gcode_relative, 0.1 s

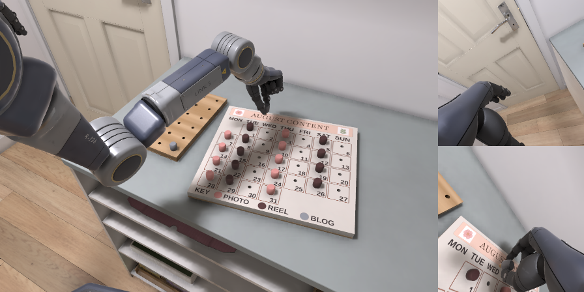R 585 -439 843, -5 -29 -96, 98 -18 0, 7, tips 15 30 124, 16 60 125, 6 45 64, -10 43 57, -22 41 51. L 514 207 1006, 0 0 -100, -100 0 0, 96, tips 15 12 123, 21 -106 124, 4 -106 125, -13 -107 122, -28 -104 102. Base. Camera -80 -486 1353, 69 18 -70, 23 -97 -3

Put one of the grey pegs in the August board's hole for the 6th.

T1 G91 G1 X-4.8 Y-21.7 Z0.1 A0.1 B0.1 C0.8 S0.0
T1 M100 (thumb) 0.0 2.1 -0.1
T1 M100 (index) 0.0 -2.0 -1.0
T2 G91 G1 X0.0 Y-0.3 Z0.1
